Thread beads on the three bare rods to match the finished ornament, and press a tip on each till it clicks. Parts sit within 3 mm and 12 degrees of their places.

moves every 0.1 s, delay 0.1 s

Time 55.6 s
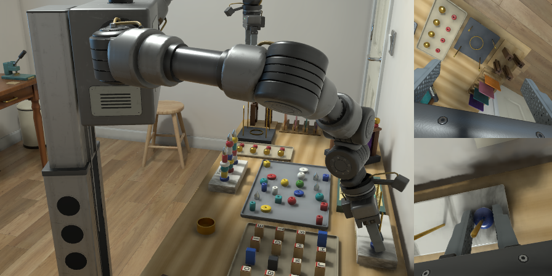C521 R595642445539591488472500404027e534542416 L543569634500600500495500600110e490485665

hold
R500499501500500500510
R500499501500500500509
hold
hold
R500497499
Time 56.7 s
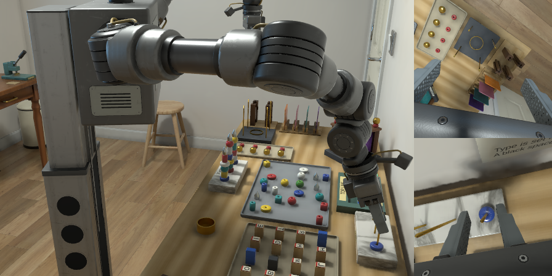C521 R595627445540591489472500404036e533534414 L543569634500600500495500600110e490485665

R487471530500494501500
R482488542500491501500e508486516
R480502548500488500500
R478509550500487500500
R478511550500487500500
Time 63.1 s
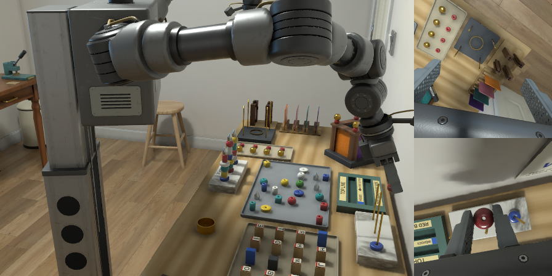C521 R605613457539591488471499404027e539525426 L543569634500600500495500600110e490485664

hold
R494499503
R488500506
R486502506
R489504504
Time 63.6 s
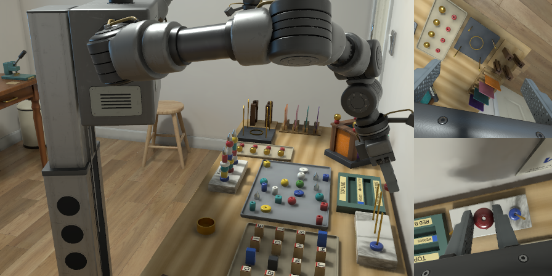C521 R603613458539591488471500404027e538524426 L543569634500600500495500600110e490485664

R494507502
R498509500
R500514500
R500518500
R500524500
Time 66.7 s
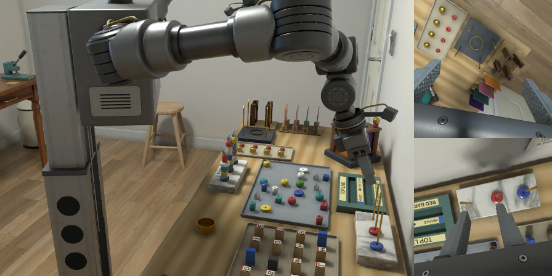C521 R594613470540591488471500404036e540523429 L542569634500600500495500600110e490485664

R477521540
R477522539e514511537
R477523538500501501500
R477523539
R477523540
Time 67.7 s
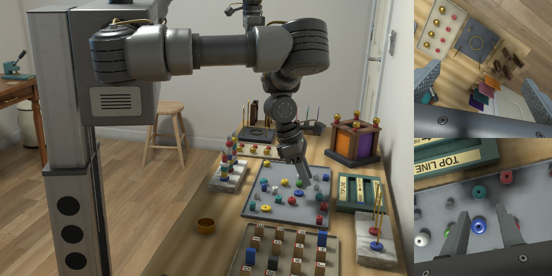C521 R570637512539591488470500405036e551538469 L543569634500600500495500600110e490485664

R494505509e499500512
hold
hold
hold
R500508501
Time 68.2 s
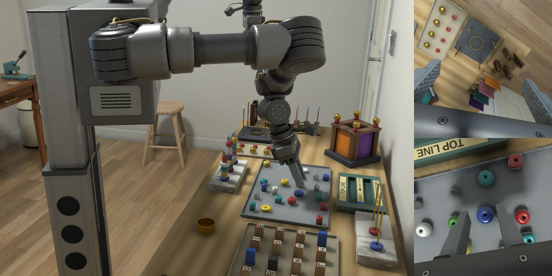C521 R568639515539591488470500405036e551538477 L543569634500600500495500600110e490485665

R500517501
R500519500
R500516499
R499511499
R500505500
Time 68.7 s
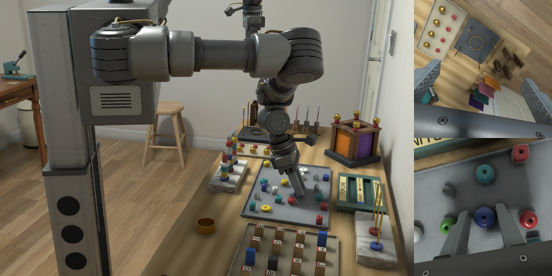C521 R568647515538591487470499405036e550544478 L543569634500600500495500600110e490485665

R500502501
hold
hold
R500500499500500500487
hold
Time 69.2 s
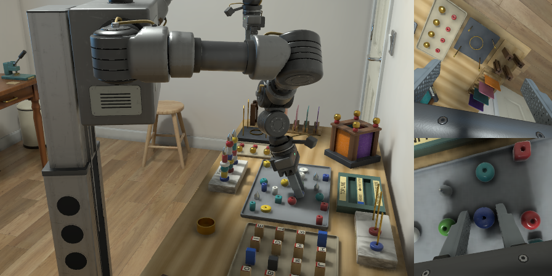C521 R568647515539591487470499405036e550546478 L543569634500600500495500600110e490485665

hold
hold
R500497500
R503483497500500500495
R509469491
R519465480
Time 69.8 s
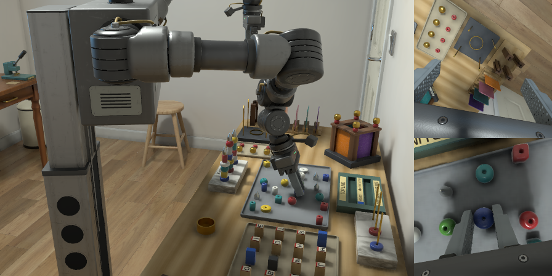C521 R568645515539591487470499405027e551543477 L543569634500600500495500600110e490485665

R528469470
R533471466
R534473465e495476463
R535473465e493478464
R534473465e492481467
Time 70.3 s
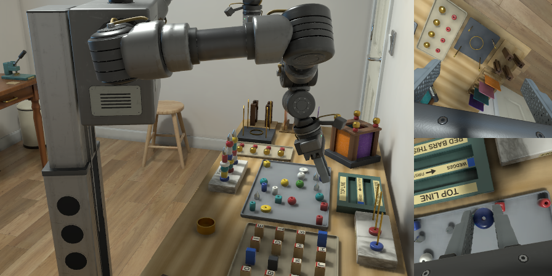C521 R583628500538591488470500405027e550530459 L543569634500600500495500600110e490485665

R534474465500500499500e492484471
R535476465e492486475
R536480463
R535485464
R529491471
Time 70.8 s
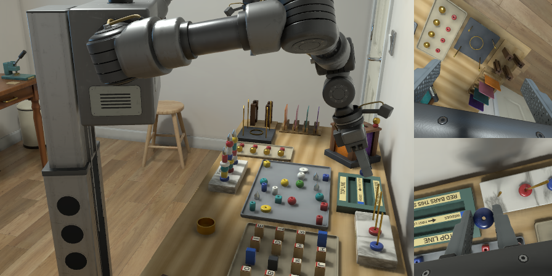C521 R601615481539591488470500405027e545522445 L543569634500600500495500600110e490485665

R520496480
R510499490
R503499497
hold
hold
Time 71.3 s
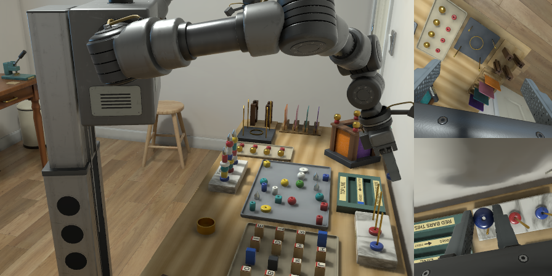C521 R611613471539591488470500405027e544522441 L543569634500600500495500600110e490485665

R493500503
R487501505
R485504506
R486508506
R492510504
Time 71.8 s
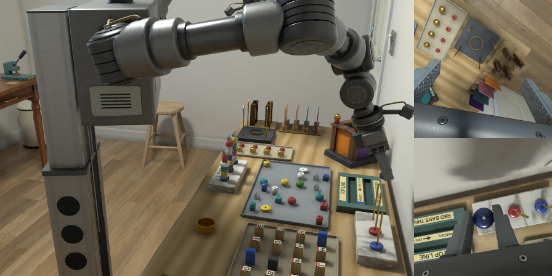C521 R606613473539591488470500405027e544522440 L543569634500600500495500600110e490485665

R497511501
R500512500
R500513499
R500519500
R500525500
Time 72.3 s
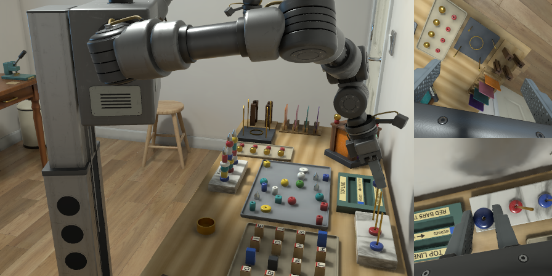C521 R604620474539591487470500405027e545526440 L543569634500600500495500600110e490485665

R500530500e504518505
R500531500e503523502
R500531500e502530499
R499529500e502526500
R500522500
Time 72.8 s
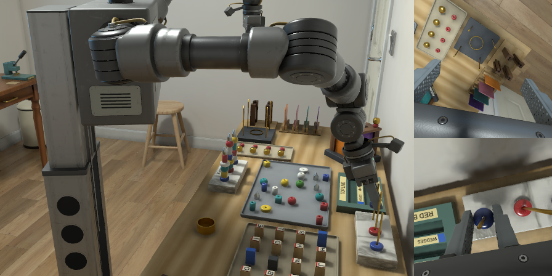C521 R604635474539591488470500405027e546538441 L543569634500600500495500600110e490485665

R500514500
R499507500
R499502500
hold
hold
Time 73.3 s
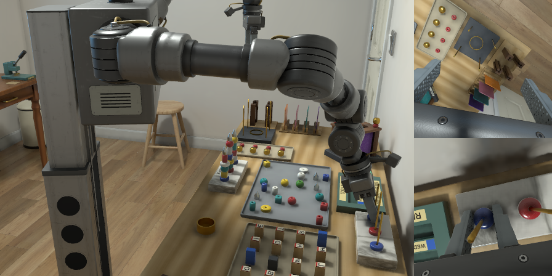C521 R604642474539591488470500405027e547543442 L543569634500600500495500600110e490485665

R500500500500500500510
R500500500500500500509
hold
hold
R500490500
R500474500
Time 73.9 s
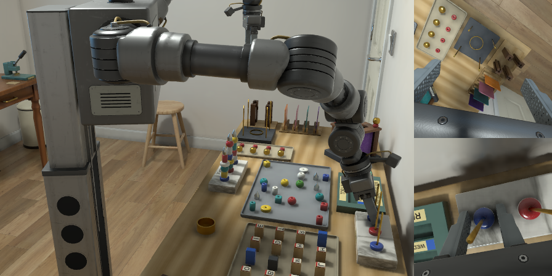C521 R604642474539591488470500405036e547543442 L543569634500600500495500600110e490485665

R500459500
R499450500
R496453506500498501500
R492463515500495501500
R488479522500490500500e498482503
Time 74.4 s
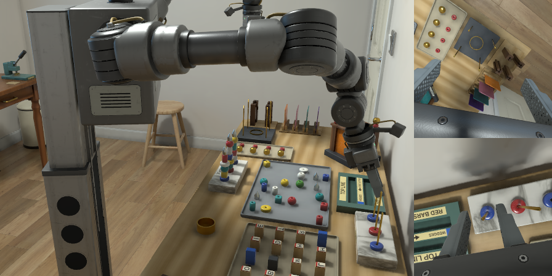C521 R603622475539591488471500404036e545530439 L543569634500600500495500600110e490485665

R487493525500485500500e499490503
R487500525500482500500
R487503525500482500500
R487504524500482500491
R486505525500481500500
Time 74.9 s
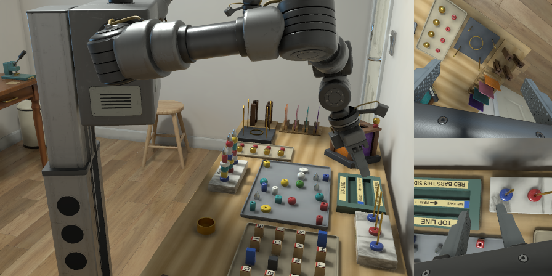C521 R597617487541591499497500400036e544525440 L543569634500600500495500600110e490485664

R486505524500481500500
R486506524500481501500
R487506524501482501500
R486506524501482500500
R486505523500482500500e502501506
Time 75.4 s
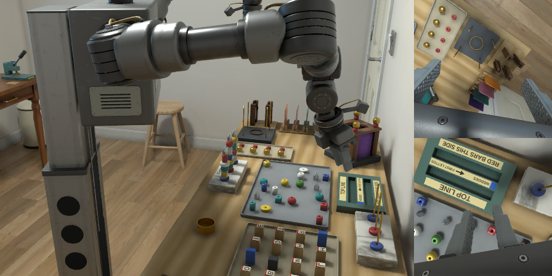C521 R590620501538591513532500405027e545527441 L543569634500600500495500600110e490485664

R486505524500482500500
R486506524500482500500
R486507524500481500500
R486506523501481500500
R486506523501482500500
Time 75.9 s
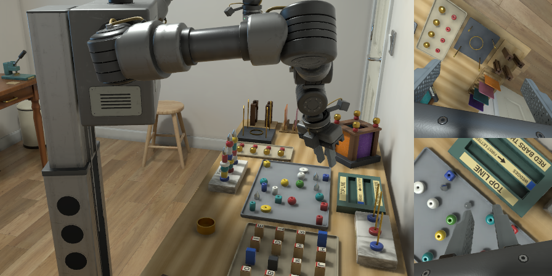C521 R582623514532591525562499422027e546529444 L543569634500600500495500600110e490485664

R485506523500482500500
R485506523500482500500
R485506523500482500500
R486506523500481500500e503501514
R485506523500481500500
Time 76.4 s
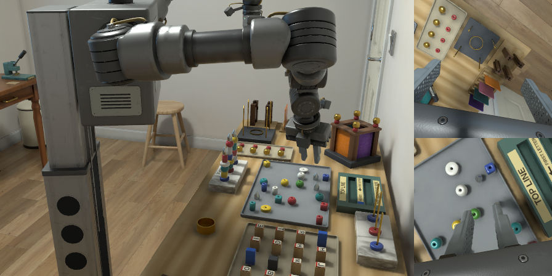C521 R575626526522591534585499447027e548532450 L543569634500600500495500600110e490485664

R485506522500482500500
R485506522500482501500
R485506523500482501500
R485506523501482500500
R485506522501482500500
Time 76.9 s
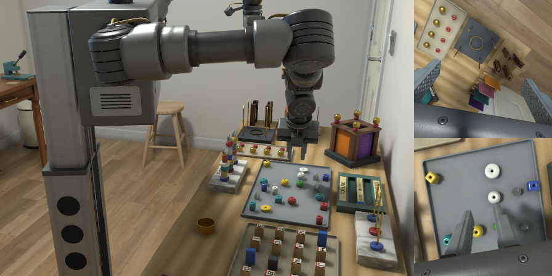C521 R567630539508592539598500479027e550533459 L543569634500600500495500600110e490485664

R485506521500481500500
R485506521500482500500
R485506522500482500500
R485506522500482500500
R485506521500482500500
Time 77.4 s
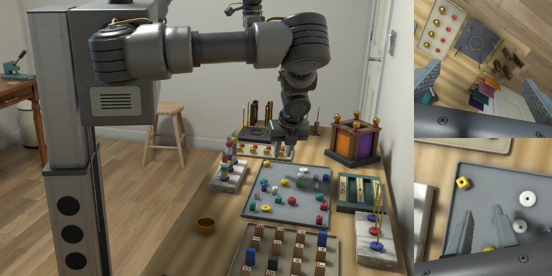C521 R559633551495591540599500513027e551536471 L543569634500600500495500600110e490485664

R485506521500482500500
R486505520500485500500
R488505518500491500500
R491504514
hold
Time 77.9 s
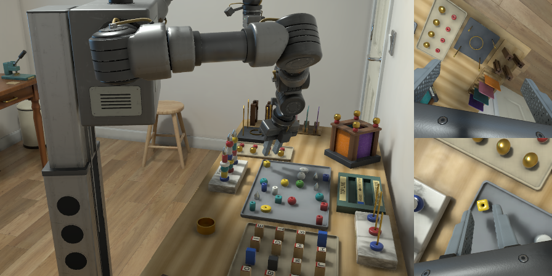C521 R552636562484591537592500540027e550538484 L543569634500600500495500600110e490485664

hold
hold
hold
hold
R500509501500501500500
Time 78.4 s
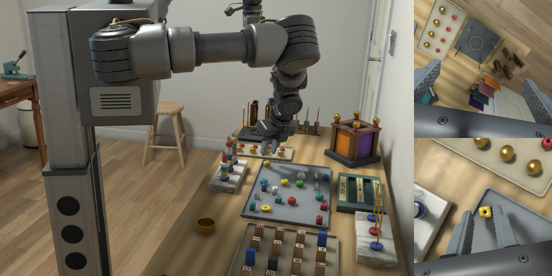C521 R551637563484591537591500540027e549539486 L543569634500600500495500600110e490485664

R500517501
R499519500500501500500
R500516500
R500511500
R500506500
